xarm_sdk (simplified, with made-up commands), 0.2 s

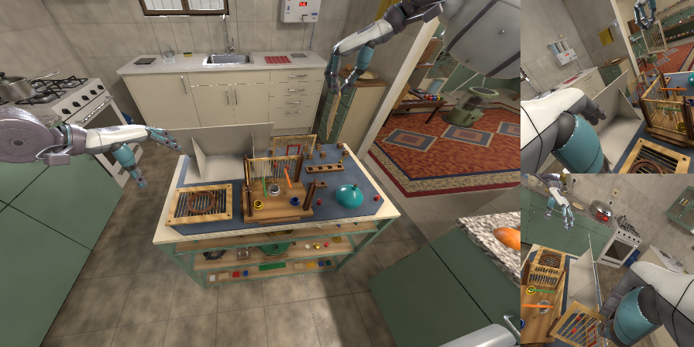R 709 -395 424, 2 4 -100, 57 82 5, 1, tips 21 46 153, 30 66 155, 6 68 154. L 647 181 280, 8 -29 -95, -72 65 -25, 119, tips 21 14 152, 30 -130 154, 6 -130 154. Base. Head -14 46. Camera 210 -19 626, 68 -16 -72, -24 -97 0
right.set_servo_cartesian([709.2, -395.3, 423.9, 177.4, -0.3, 145.0])
right.set_gripper_position(6)
right.move_thumb(21.5, 45.9, 152.9)
right.move_index(30.1, 65.8, 155.0)
right.move_middle(6.1, 68.4, 154.4)
left.set_servo_cartesian([646.5, 180.7, 280.2, -165.1, -9.1, -134.6])
left.set_gripper_position(850)
left.move_thumb(21.4, 13.5, 151.9)
left.move_index(29.9, -129.6, 153.6)
left.move_middle(5.8, -130.1, 154.5)
base.move(0.0, 0.0, 0.0)
head.move(-13.6, 45.7)

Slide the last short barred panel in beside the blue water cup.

right.set_servo_cartesian([674.3, -359.9, 429.0, 177.0, -0.9, 153.5])
right.set_gripper_position(0)
right.move_thumb(24.0, 56.0, 149.9)
right.move_index(29.1, 58.6, 151.8)
right.move_middle(6.3, 66.3, 152.9)
left.set_servo_cartesian([646.4, 180.8, 279.7, -165.1, -9.1, -134.6])
base.move(0.0, -0.1, 0.0)
